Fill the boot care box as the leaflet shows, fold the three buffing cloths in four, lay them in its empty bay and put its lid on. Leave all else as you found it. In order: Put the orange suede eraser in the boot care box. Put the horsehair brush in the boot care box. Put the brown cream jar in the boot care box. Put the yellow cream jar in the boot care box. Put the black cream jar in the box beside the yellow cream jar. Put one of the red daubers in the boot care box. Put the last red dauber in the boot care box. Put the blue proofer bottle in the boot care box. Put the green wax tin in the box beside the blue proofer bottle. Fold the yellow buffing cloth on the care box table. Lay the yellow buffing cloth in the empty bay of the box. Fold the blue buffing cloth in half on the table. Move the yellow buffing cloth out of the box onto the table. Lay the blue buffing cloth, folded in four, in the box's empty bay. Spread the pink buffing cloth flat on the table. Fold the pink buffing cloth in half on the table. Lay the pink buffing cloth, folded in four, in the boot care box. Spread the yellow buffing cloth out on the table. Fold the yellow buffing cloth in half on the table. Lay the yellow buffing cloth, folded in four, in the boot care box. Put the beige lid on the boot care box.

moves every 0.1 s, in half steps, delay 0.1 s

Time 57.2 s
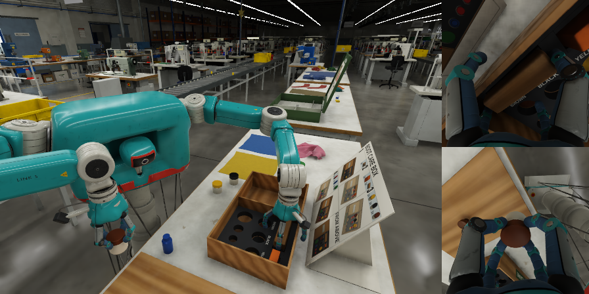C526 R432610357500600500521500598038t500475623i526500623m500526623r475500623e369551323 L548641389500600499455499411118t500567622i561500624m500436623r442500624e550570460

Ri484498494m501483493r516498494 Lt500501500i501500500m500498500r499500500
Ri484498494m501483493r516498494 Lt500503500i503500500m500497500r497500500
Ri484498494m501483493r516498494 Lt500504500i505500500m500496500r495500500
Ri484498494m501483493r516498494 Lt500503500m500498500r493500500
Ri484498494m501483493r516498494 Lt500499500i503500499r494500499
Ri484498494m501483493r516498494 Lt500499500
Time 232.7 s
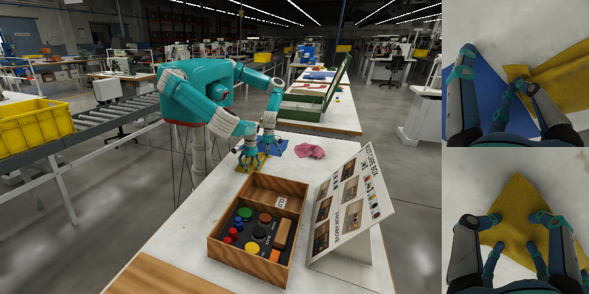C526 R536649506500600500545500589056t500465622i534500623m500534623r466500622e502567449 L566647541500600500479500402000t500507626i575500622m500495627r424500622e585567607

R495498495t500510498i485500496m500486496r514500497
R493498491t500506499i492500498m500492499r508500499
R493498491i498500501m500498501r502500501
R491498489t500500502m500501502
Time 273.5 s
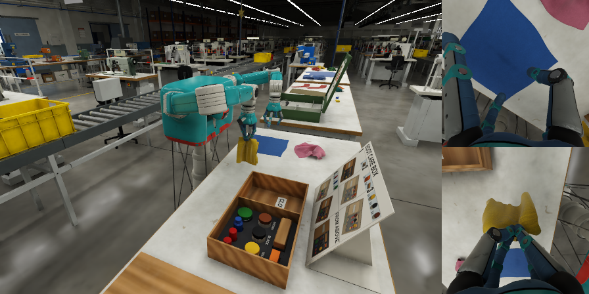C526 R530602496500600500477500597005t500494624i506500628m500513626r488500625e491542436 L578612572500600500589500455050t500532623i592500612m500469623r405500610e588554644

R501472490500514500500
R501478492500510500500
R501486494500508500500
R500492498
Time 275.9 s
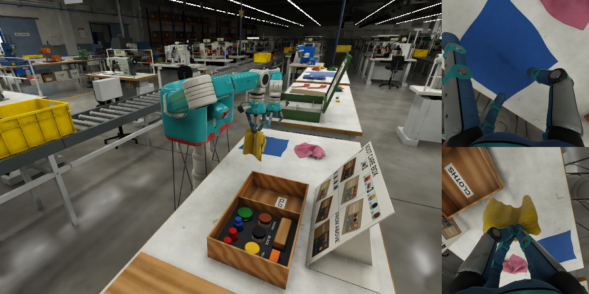C526 R537588481500600500518500598005t500494624i506500628m500513626r488500625e483536433 L578612572500600500589500455050t500532623i592500612m500469623r405500610e588554644

R524498445500534498500e485498494
R524498445500534498500
R524496445500534500500
R524496445500534500500
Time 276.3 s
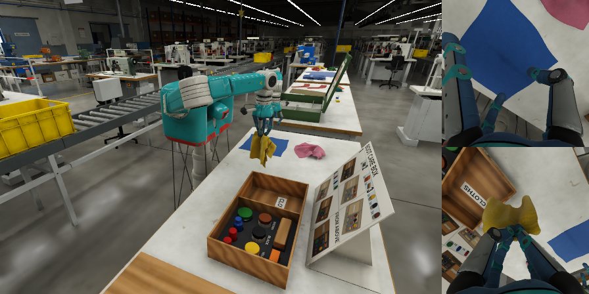C526 R543588467500600500545500589005t500494624i505500628m500513626r488500625e480537432 L577612572500600500589500455050t500532623i592500612m500469623r405500610e588554644

R524496445500534500500
R524498445500534500500
R524498445498534500500
R524498447498532500500
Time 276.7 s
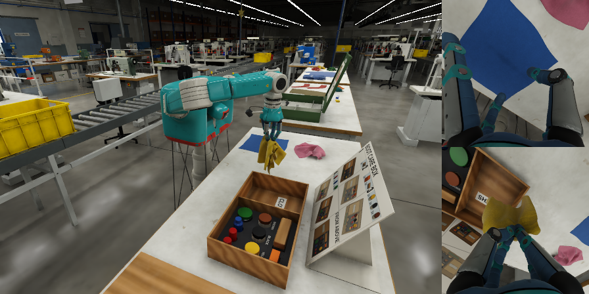C526 R548588454500600500567500575005t500494624i505500628m500513626r488500625e480538432 L578612572500600500589500455050t500532623i592500612m500469623r405500610e588554644

R524498445500532500500
R524498447500534500500
R524496447500534498500
R524498447500534498500
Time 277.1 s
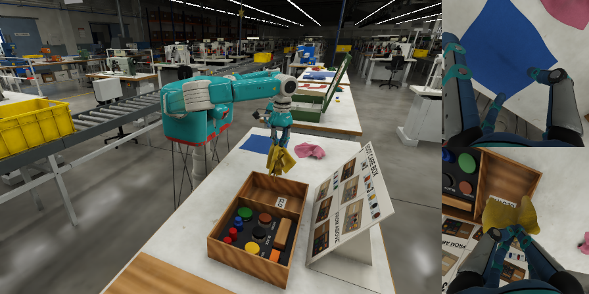C526 R554588442500600500583500555005t500494624i505500628m500513626r488500625e483539432 L578612572500600500589500455050t500532623i592500612m500469623r405500610e588554644

R523500449500532500500e519498511
R520506456498530500500e519502509
R517510466498528500500e517508506
R514520474500518500500
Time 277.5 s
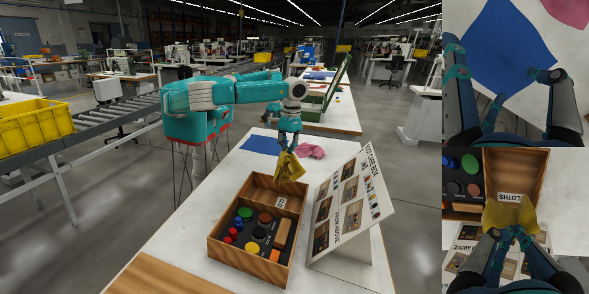C526 R559590432500600500594500535005t500494624i505500627m500513626r488500625e487540434 L578612572500600500589500455050t500532623i592500612m500469623r405500610e588554644

R513528478500508500500
R510534485
R507538491
R507540495500502498500
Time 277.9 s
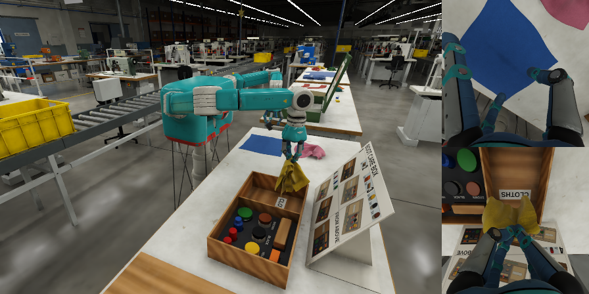C526 R561597428500600500595500532005t500494624i505500627m500513626r488500625e489545434 L578612572500600500589500455050t500532623i592500612m500469623r405500610e588554644

R506542497
R506540497
R505536497
R502532498
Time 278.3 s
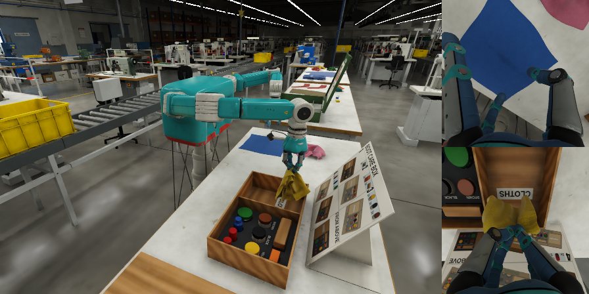C526 R563605428500600500595500531005t500494624i505500627m500513626r488500625e490549434 L578612572500600500589500455050t500532623i592500612m500469623r405500610e588554644

R502526500
R502518500
R502510500
R500504500
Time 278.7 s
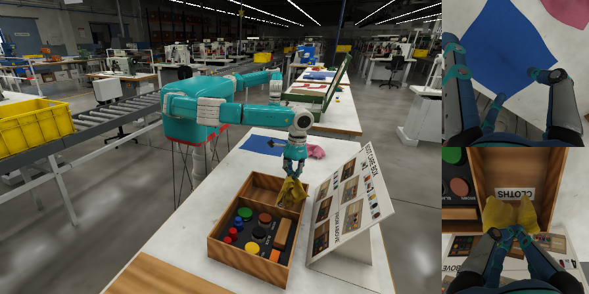C526 R564611427500600500595500531005t500494624i505500627m500513626r488500625e491552434 L578612572500600500589500455050t500532623i592500612m500469623r405500610e588554644

hold
hold
hold
hold
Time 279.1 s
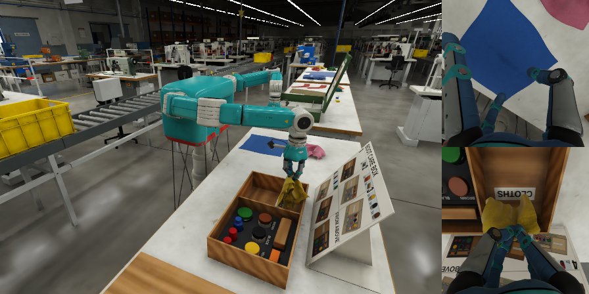C526 R564612427500600500595500531005t500494624i505500627m500513626r488500625e492553434 L578612572500600500589500455050t500532623i592500612m500469623r405500610e588554644

hold
R498494502
hold
R498496502
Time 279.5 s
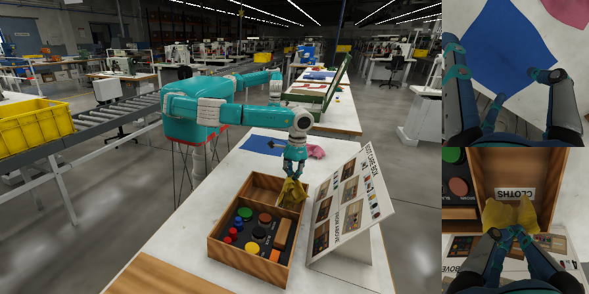C526 R564612427500600500595500531005t500494624i505500627m500513626r488500625e492552434 L578612572500600500589500455050t500532623i592500612m500469623r405500610e588554644

hold
hold
hold
hold
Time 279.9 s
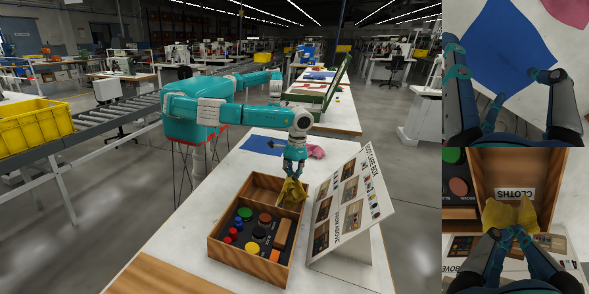C526 R564612427500600500595500531005t500494624i505500627m500513626r488500625e492552434 L578612572500600500589500455050t500532623i592500612m500469623r405500610e588554644

hold
hold
hold
hold
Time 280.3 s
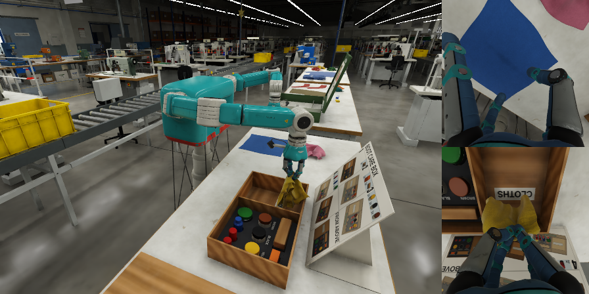C526 R564612427500600500595500531005t500494624i505500627m500513626r488500625e492552434 L578612572500600500589500455050t500532623i592500612m500469623r405500610e588554644

hold
R499502504
R501506506
R503512508
R503516510500500502500
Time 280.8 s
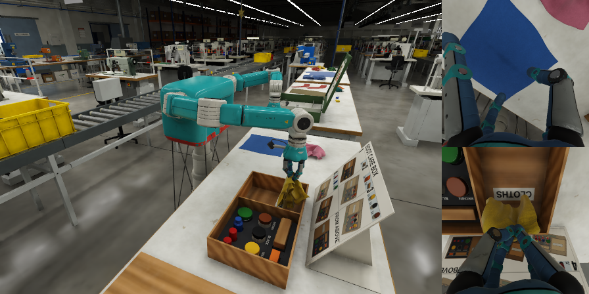C526 R564613428500600500595500531005t500494624i505500627m500513626r488500625e492553434 L578612572500600500589500455050t500532623i592500612m500469623r405500610e588554644

R496520514e504500503
R490520515e492498497
R478516511e482504487
R470514510e474506482
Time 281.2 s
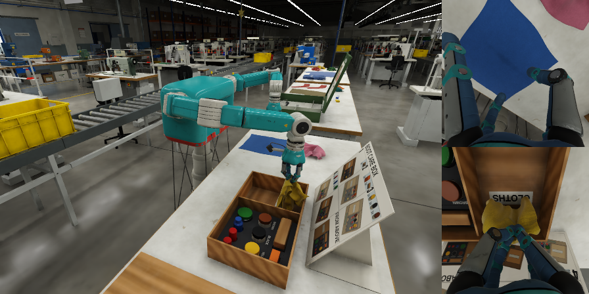C526 R562618431499600500595501531005t500494624i505500627m500513626r488500625e491554433 L578612572500600500589500455050t500532623i592500612m500469623r405500610e588555644

R467512508e468502481 L498496500
R467514508e472500484
R469516508e472500486
R471516508e475498489
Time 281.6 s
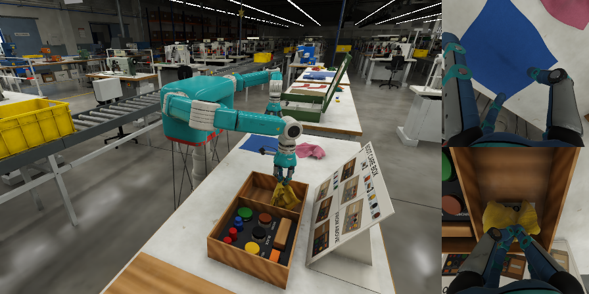C526 R556621432500600500595500531005t500494624i505500627m500513626r488500625e486554430 L578612572500600500589500455050t500532623i592500612m500469623r405500610e588554644

R470518510e477504489
R472518510e477508489
R473520508e477508489
R475522509e481506491
